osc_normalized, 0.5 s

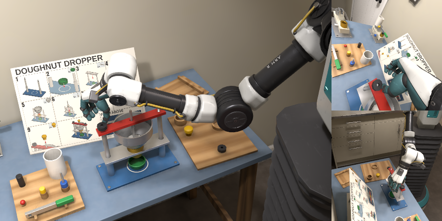R 610 -302 219, 0 0 -100, 81 -58 0, 35, tips 11 26 123, 21 76 125, 4 77 126, -13 77 122, -28 79 110. Base. Camera 446 650 1000, -3 -78 -63, -100 8 -5

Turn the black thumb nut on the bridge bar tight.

[0.010, 0.071, -0.002, 0.000, 0.000, 0.000, -0.01, 0.025, -0.030, 0.002, 0.000, 0.000, 0.000, 0.000, 0.000, 0.000, 0.000, 0.000, 0.000, 0.000, 0.000, 0.000, -0.002, 0.002, 0.002]
